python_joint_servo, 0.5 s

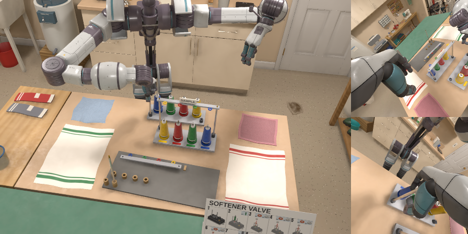R joints 90 41 -90 127 110 -76 -82, 367 -26 164, 9 9 -99, -94 33 -6, 16, tips 24 33 133, 25 84 135, 9 54 93. L joints 103 85 -60 109 109 -84 -11, 525 454 504, 0 0 -100, -77 64 0, 46, tips 21 -25 153, 34 -91 155, 9 -91 154. Torso joints 549. Base. Camera 1786 -71 1372, -71 9 -69, 12 99 1
right.servo_j([1.564, 0.723, -1.565, 2.220, 1.926, -1.331, -1.424])
right.gripper.move(0.016)
right.move_thumb(0.024, 0.033, 0.133)
right.move_index(0.025, 0.084, 0.135)
right.move_middle(0.009, 0.054, 0.093)
left.servo_j([1.791, 1.480, -1.043, 1.897, 1.902, -1.457, -0.192])
left.gripper.move(0.046)
left.move_thumb(0.021, -0.025, 0.153)
left.move_index(0.034, -0.091, 0.155)
left.move_middle(0.009, -0.091, 0.154)
torso.move(0.549)
base.move(0.000, 0.000, 0.000)

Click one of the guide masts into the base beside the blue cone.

right.servo_j([1.557, 0.704, -1.591, 2.227, 1.866, -1.347, -1.437])
right.move_index(0.026, 0.083, 0.135)
right.move_middle(0.009, 0.055, 0.093)
left.move_index(0.034, -0.091, 0.154)
